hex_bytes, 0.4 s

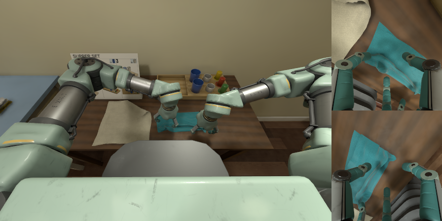R 185 531 257, 4 99 13, -1 13 -99, 79, tips 0 -48 147, 41 24 147, -41 24 147. L 9 532 307, -3 99 12, 34 -11 93, 80, tips 0 48 147, 42 -24 147, -41 -24 147. Base. Head 0 55. Camera 597, 0 83 56, 100 0 0

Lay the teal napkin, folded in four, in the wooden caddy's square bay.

6EA8327E2789819B9B6FC80080080080080080080080080075297C80185B7D86C86FC800800800800800800800800800800800800800800
